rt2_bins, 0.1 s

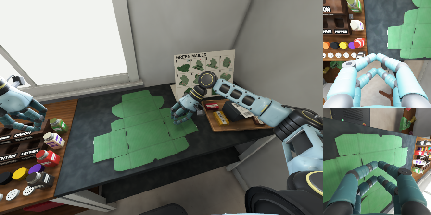R 457 -176 146, -11 59 -80, -1 81 59, 0, tips 19 -5 130, 19 8 131, -19 7 130, -19 -7 130. L 464 309 279, 0 0 -100, 0 -100 0, 0, tips 19 5 130, 19 -8 130, -19 -6 130, -19 6 130. Base. Head -15 47. Camera 131 -21 610, 66 -18 -73, -26 -97 0

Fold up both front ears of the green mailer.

0 121 117 122 125 125 127 255 128 128 128 128 128 128 128 128 128 128 128 128 128 128 128 128 128 128 255 128 128 128 128 128 128 128 128 128 128 128 128 128 128 128 128 128
